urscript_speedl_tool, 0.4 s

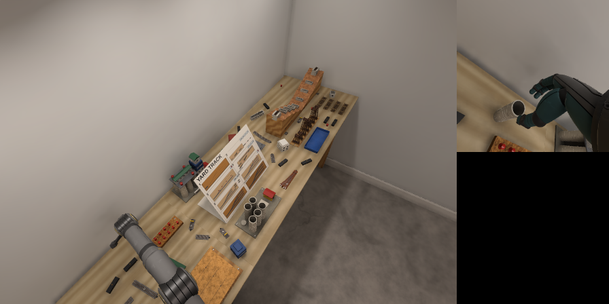R -502 939 398, 0 100 0, -69 0 72, 49, tips 12 9 105, 18 70 106, 3 70 105. Base. Camera 1091, -6 76 65, 100 8 0

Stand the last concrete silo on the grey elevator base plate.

speedl(in_tool([-0.003, 0.002, 0.091, 0.00, 0.00, -0.02]), a=5)
rq_move(110)
set_thumb([0.002, 0.006, 0.000])
set_index([0.000, -0.003, 0.000])
set_middle([0.002, -0.008, 0.000])
set_base([0.000, 0.000, 0.000])
